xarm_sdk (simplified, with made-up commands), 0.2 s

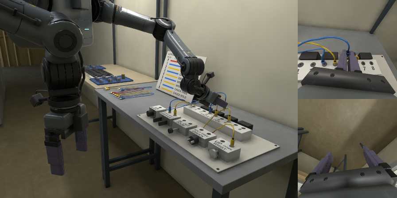R 261 -383 157, 0 0 -100, 0 100 0, 94. L 661 242 122, 72 48 -50, 56 -83 0, 11. Base. Camera 549 -805 456, -21 93 -30, 97 23 1
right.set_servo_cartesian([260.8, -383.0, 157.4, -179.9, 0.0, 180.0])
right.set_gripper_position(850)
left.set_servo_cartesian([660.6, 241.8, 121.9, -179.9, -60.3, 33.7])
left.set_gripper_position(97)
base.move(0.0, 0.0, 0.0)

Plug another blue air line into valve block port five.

right.set_servo_cartesian([260.9, -383.4, 157.4, -180.0, 0.0, 180.0])
left.set_servo_cartesian([655.9, 236.5, 101.9, -179.7, -60.2, 33.3])
left.set_gripper_position(0)
base.move(0.1, 0.1, 0.0)
